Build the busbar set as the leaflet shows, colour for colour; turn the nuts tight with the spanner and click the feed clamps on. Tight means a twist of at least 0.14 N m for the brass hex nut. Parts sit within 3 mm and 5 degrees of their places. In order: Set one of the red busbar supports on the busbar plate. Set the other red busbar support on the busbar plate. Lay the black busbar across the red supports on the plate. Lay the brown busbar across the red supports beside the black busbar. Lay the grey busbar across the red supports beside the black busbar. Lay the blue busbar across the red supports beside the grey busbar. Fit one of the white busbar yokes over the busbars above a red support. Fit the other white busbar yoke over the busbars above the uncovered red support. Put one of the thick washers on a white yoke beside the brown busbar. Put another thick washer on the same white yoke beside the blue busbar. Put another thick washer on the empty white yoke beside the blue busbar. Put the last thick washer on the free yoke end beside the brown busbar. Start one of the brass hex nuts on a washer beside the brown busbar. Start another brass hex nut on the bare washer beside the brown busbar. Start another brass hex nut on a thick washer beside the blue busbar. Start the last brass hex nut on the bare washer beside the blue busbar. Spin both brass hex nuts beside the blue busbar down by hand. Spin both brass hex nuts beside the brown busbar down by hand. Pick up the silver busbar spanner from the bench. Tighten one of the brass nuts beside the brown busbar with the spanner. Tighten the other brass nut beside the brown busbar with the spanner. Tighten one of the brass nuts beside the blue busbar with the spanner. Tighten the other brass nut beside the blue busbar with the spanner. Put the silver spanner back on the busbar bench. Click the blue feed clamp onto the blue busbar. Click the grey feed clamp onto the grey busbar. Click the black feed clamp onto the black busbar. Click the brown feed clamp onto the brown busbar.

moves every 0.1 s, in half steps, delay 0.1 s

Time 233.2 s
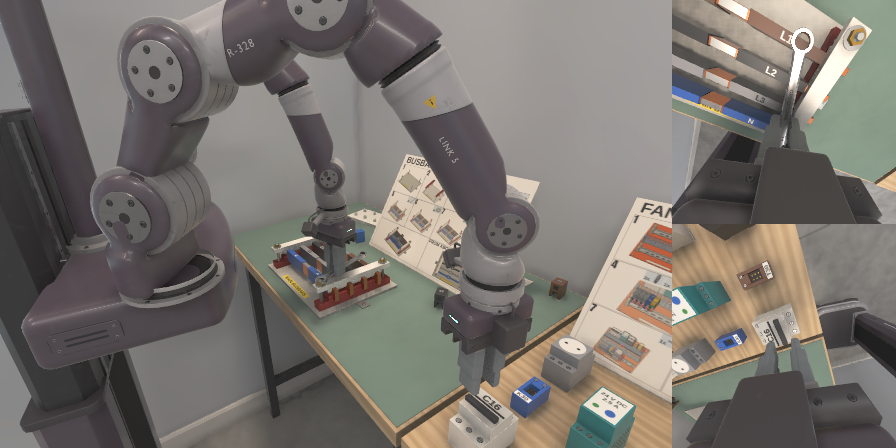C522 R540594343500600501406500465021e497482349 L493605437500600500569500428013e462484441

L512498479500552500500
L514500478500562500500
L510498475498562499500
L507498473498562499500
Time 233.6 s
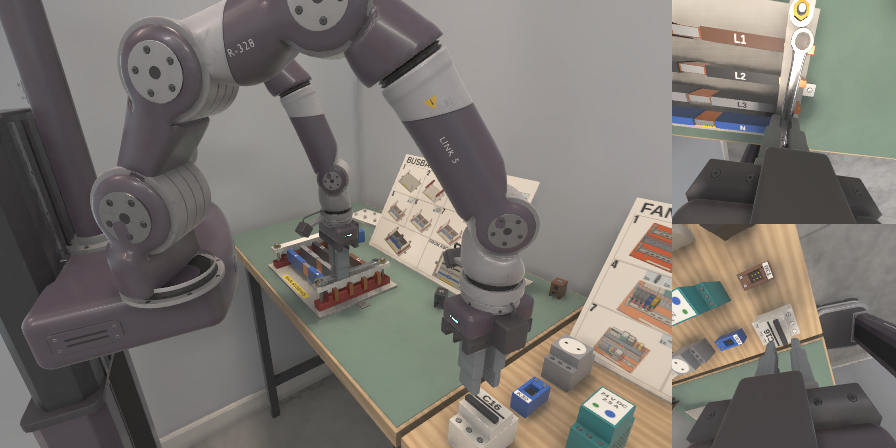C522 R540594343500600501406500465021e497482349 L496605432499600501530501405013e464485438

L504500474498564499500
L501500471498564499500
L498498472500564500500
L494498471500564500500
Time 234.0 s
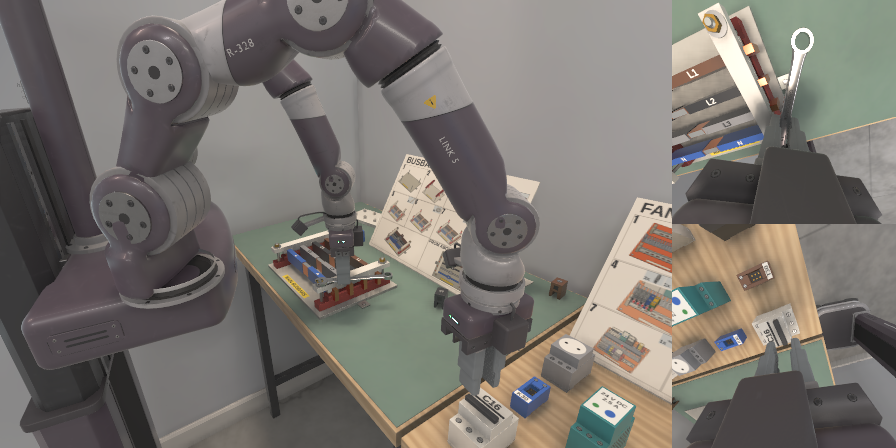C522 R540594343500600501406500465021e497482349 L497605427500600501488501401013e464486434

L491498471498564499500
L487498473500564500500
L485498477500558500500
L488498486499538502500
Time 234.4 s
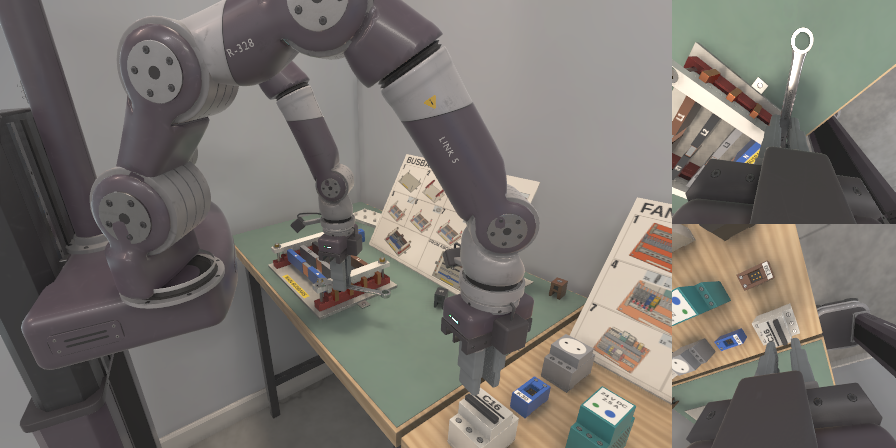C522 R540594342500600501406500465021e497482349 L495605421500600501442501418013e463486430

hold
hold
hold
L498498503500496500500
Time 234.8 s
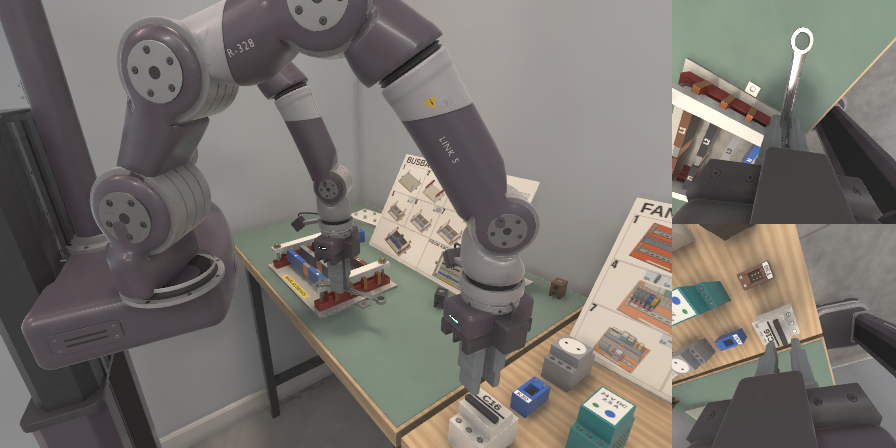C522 R540594343500600501406500465021e497482349 L495605421500600500441500420013e463486430

L501498506500490500500
L509498501
L515498496498496499500
L512498497
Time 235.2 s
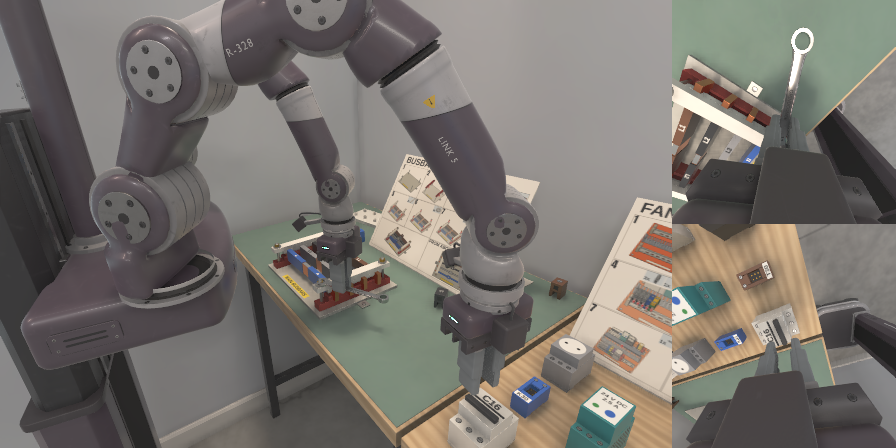C522 R540593343500600501406500465021e497482349 L497605421500600500445500417013e464487430

hold
hold
hold
hold
L507496497500502500500
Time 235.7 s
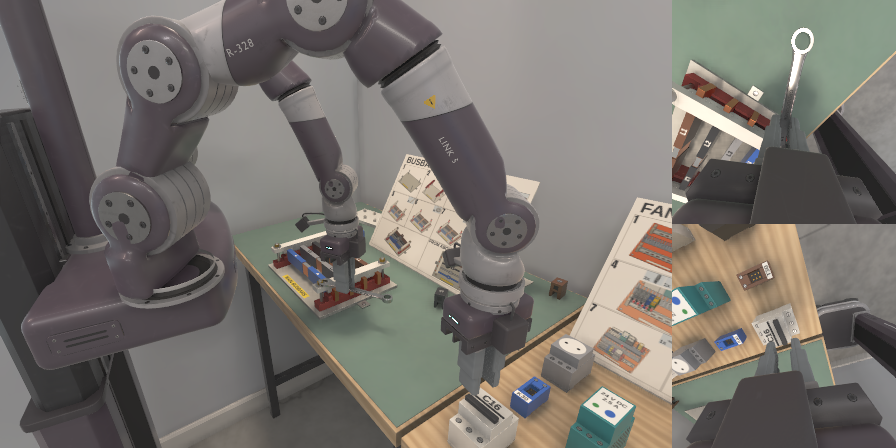C522 R540593343500600501406500465021e497482349 L498605420500600500445500417013e464487430

L514492495502502501500
L508484496
L499474504
L487464525500492500500
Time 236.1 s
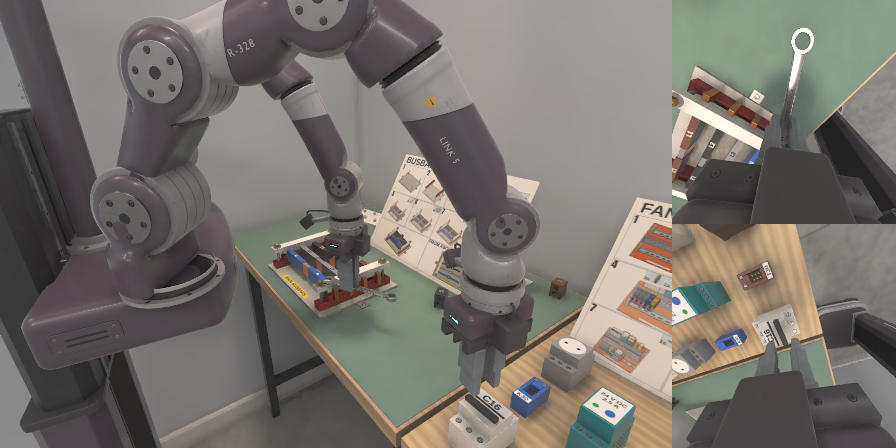C522 R540594342500600501406500465021e497482349 L499601421499600501445500417013e463485430

L475462548500480500500
L463478579500468500500
L455496600500460500500
L450504610500458500500
